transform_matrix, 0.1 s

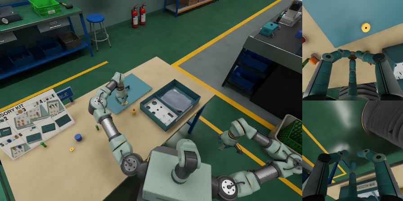R 330 -281 150, 0 0 -100, 1 100 0, 27, tips 0 -21 146, 19 11 147, -19 11 147. L 527 458 95, -11 -8 -99, 92 -39 -7, 17, tips 0 16 145, 15 -6 145, -15 -9 146. Base. Camera -182 113 1062, 63 11 -77, 23 -97 5
right matrix: -1.000 0.010 0.005 0.330 0.010 1.000 -0.001 -0.281 -0.005 -0.001 -1.000 0.150; gripper: 0.027; thumb: 0.000 -0.021 0.146; index: 0.019 0.011 0.147; middle: -0.019 0.011 0.147
left matrix: 0.385 0.916 -0.111 0.527 0.916 -0.394 -0.077 0.458 -0.114 -0.072 -0.991 0.095; gripper: 0.017; thumb: 0.000 0.016 0.145; index: 0.015 -0.006 0.145; middle: -0.015 -0.009 0.146
base: 0.000 0.000 0.000

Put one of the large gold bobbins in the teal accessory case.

right matrix: -1.000 0.010 0.004 0.330 0.010 1.000 -0.002 -0.281 -0.004 -0.002 -1.000 0.150; thumb: 0.000 -0.021 0.147
left matrix: 0.412 0.903 -0.125 0.531 0.903 -0.423 -0.079 0.416 -0.124 -0.081 -0.989 0.117; gripper: 0.001; thumb: 0.000 0.013 0.143; index: 0.010 -0.004 0.143; middle: -0.010 -0.005 0.143
